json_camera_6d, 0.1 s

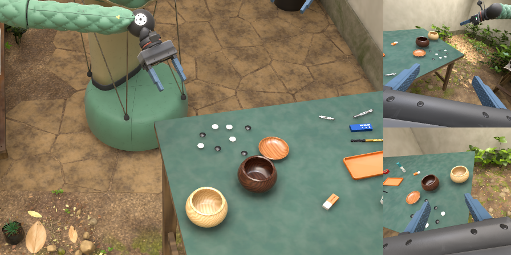R -61 -140 1819, 46 88 -6, -82 40 -40, 72. L 344 -442 2112, -55 78 -30, -82 -41 40, 110. Camera 1499, 4 -68 -73
{"right": {"position": [-0.061, -0.140, 1.819], "rotation": [0.328, -0.240, -0.914, -0.823, 0.403, -0.401], "gripper": 0.072}, "left": {"position": [0.344, -0.442, 2.112], "rotation": [-0.193, -0.464, -0.865, -0.816, -0.414, 0.404], "gripper": 0.110}}

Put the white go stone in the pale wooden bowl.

{"right": {"position": [-0.037, -0.105, 1.857], "rotation": [0.375, -0.131, -0.918, -0.828, 0.397, -0.395], "gripper": 0.065}, "left": {"position": [0.344, -0.442, 2.112], "rotation": [-0.193, -0.465, -0.864, -0.816, -0.414, 0.404], "gripper": 0.110}}
